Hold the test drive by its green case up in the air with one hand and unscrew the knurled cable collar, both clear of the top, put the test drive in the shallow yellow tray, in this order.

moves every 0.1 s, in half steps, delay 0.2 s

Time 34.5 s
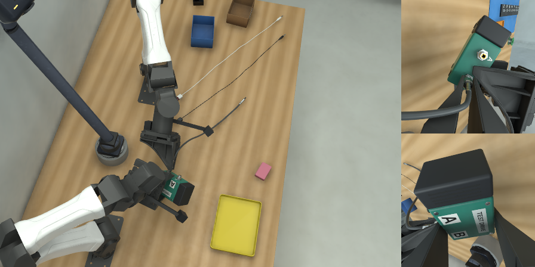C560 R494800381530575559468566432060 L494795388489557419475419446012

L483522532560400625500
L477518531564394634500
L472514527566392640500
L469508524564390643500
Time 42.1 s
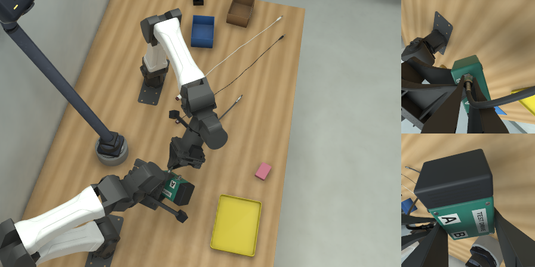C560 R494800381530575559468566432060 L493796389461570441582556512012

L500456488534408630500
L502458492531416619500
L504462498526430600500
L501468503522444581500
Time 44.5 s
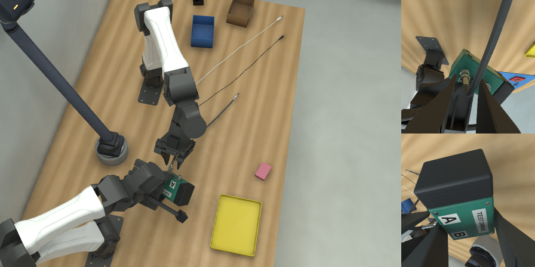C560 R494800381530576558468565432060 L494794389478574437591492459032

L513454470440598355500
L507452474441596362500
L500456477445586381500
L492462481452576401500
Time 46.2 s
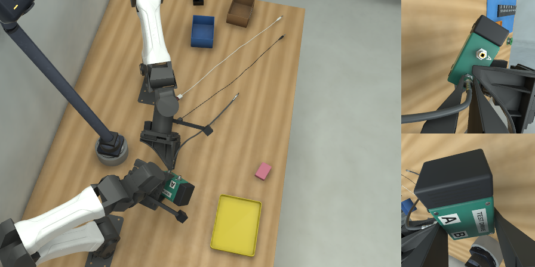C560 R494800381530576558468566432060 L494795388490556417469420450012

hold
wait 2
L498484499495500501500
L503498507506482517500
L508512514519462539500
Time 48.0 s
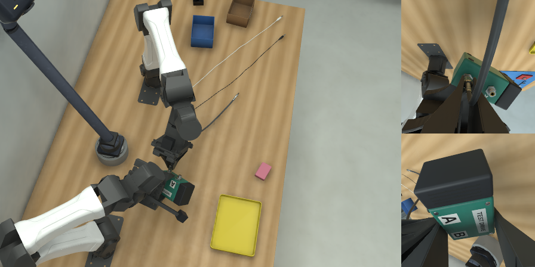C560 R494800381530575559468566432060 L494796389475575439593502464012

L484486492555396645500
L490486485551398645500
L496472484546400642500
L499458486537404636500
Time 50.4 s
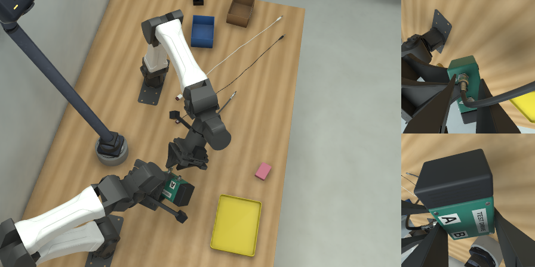C560 R494800381530576558467565431060 L494797389464572441589546503032

L534474478444600352500
L530474474444600352500
L527466470442600351500
L520458470441600353500
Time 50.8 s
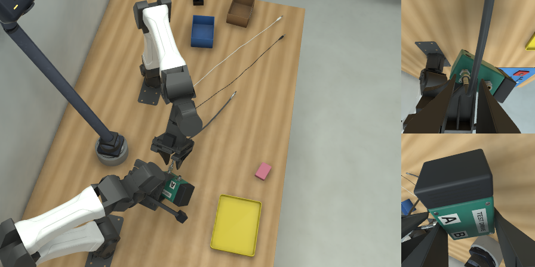C560 R494800381530576558467565431060 L495794389480574435587483454032

L513452470440596355500
L507450474442592363500
L499456478445584381500
L493462484451574403500
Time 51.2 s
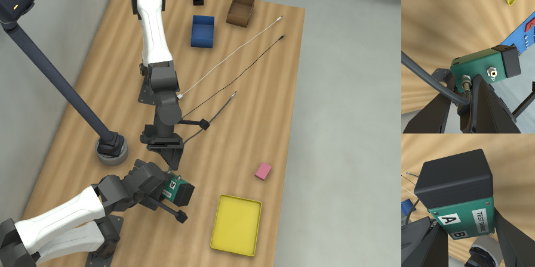C560 R494800381530576558467565431060 L495795389491567426533432434032

L494468487462558428500
L493474491472544450500
L497474493
hold
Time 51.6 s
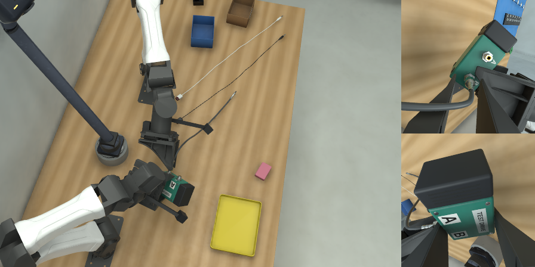C560 R494800381530576558467565431060 L494795389492558419481419444032

hold
hold
L497488501491504495477
L499490502
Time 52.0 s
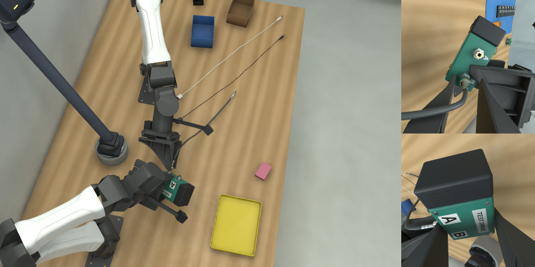C560 R494800381530576558467565431060 L494794388490555417470419450032

hold
hold
hold
hold
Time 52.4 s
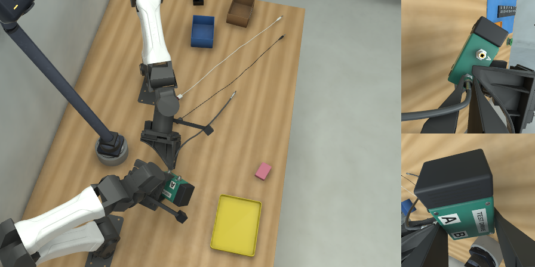C560 R494800381530576558467565431060 L494795389491556417469420449012

L497482498490504497490
hold
hold
hold
L498484499493500500500
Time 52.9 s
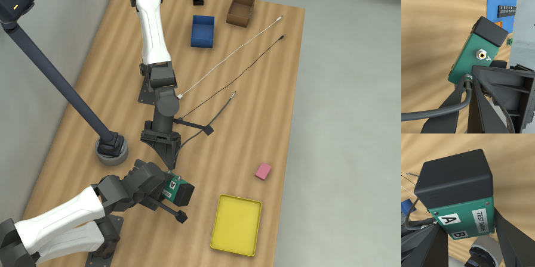C560 R494800381530576558467565431060 L494795389491556417469420449012

L503498507503484518500
L507512516519462539500
L507520523529440564500
L503524530542424586500
L496526530553410611500
L485524533558402628500
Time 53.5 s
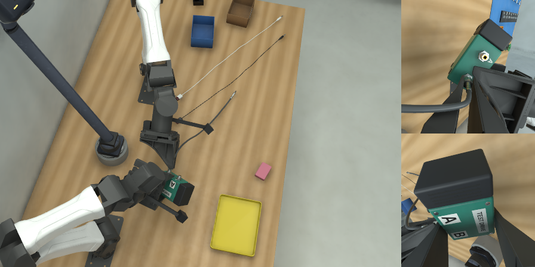C560 R494800381530575559468566432060 L494795389491558419486419443012

L478520533563396640500
L472514532564394643500
L469508528564392646500
L467502524564392646500
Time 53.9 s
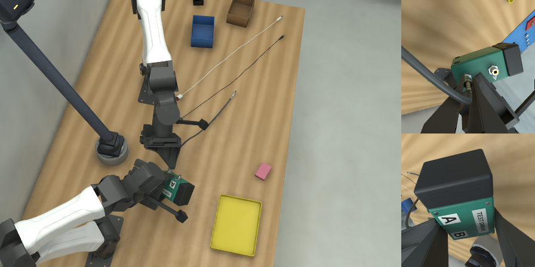C560 R494800381530575559468566432060 L494795389489569429549442435012

L467496520563392645500
L468490514560394645500
L472484509560394645500
L476482502559396647500
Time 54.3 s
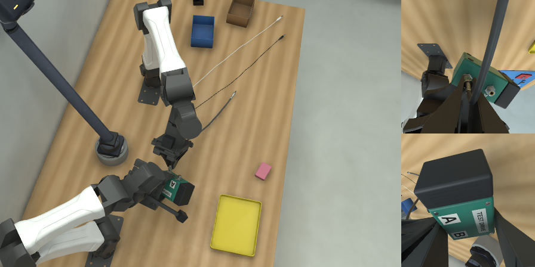C560 R494800381530575559468566432060 L494796389475575438593501464012

L483482494557398646500
L489482487551400645500
L492468486546402642500
L496454488539404638500
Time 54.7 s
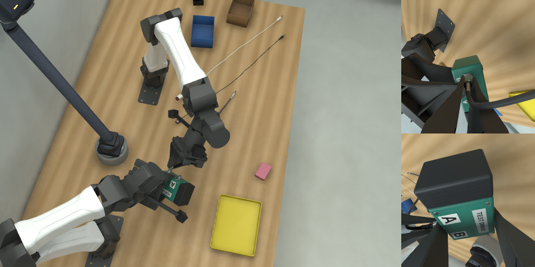C560 R494800381530575558468566432060 L493796390460569440579560516012

L497454489536410631500
L500456493533418620500
L501460498527430603500
L500466504520444584500
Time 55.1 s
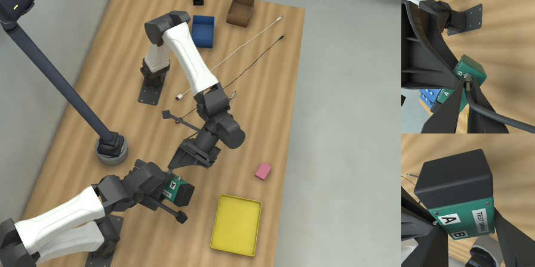C560 R494800380530576558467565432060 L493796389451556433517581556012

L498472508512462561500
L496480511507478539520
L496498514503498511500
L497516517500516484500
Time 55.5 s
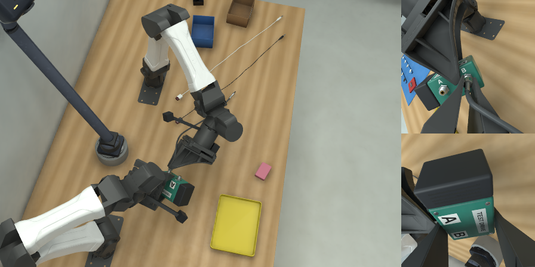C560 R494800381530576558467565432060 L493795389452548426471571565013

L496524519493536456500
L495526520485554435500
L501526517476572411500
L507530520470588394500
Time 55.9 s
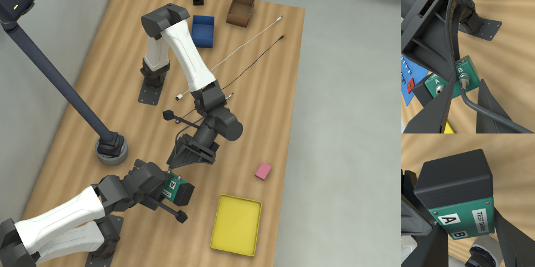C560 R494800381530576558467565432060 L493796391451549428478573565032

L507530520464600381500
L513524517460606371500
L518510517457606365500
L522496513454604358500
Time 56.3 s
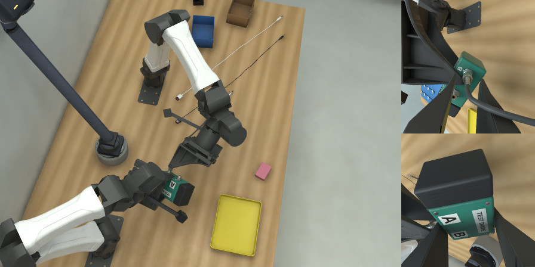C560 R494800381530576558467565432060 L494795390453560435536580548032

L528492503450604354500
L535484493445604350500
L538470483441604350500
L538470479441602350500
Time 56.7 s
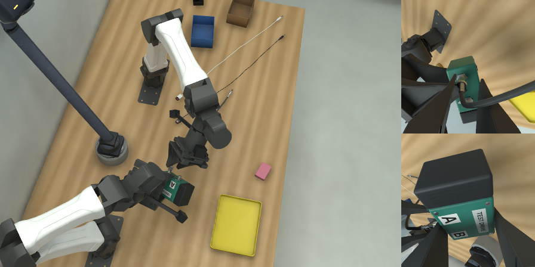C560 R494800381530576558467565432060 L494797390464572441588547503032

L535476477442600351500
L531474472445598350500
L526466469442598351500
L520456467440598352500
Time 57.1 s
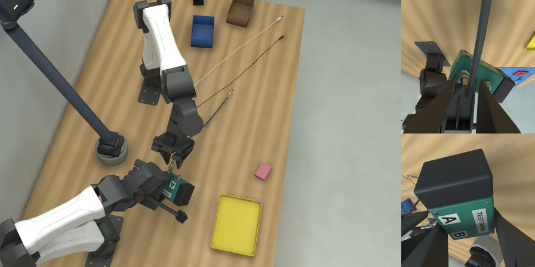C560 R494800381530576558467565432060 L495795390480574435587483454032

L513450470440596355500
L505450475441592362500
L499456478445584381500
L494462483452574401500
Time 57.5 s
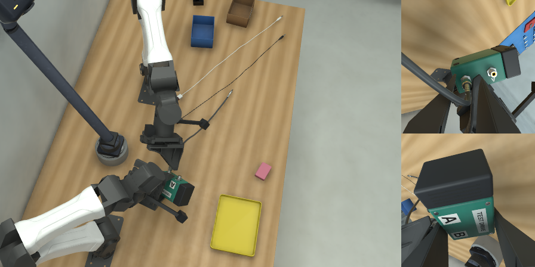C560 R494800381530576558467565432060 L495795389491567426534432435032

L492470486463558426500
L492474490471544448500
L495476492
hold
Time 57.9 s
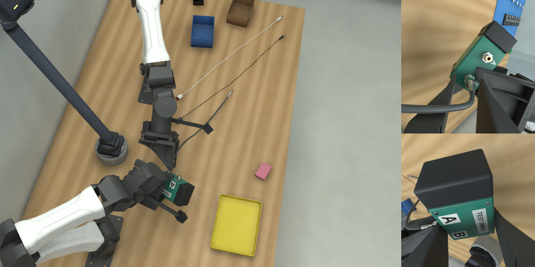C560 R494800381530576558467565432060 L494795389492558419482419444032

L498478496
hold
L499486502492504498477
hold
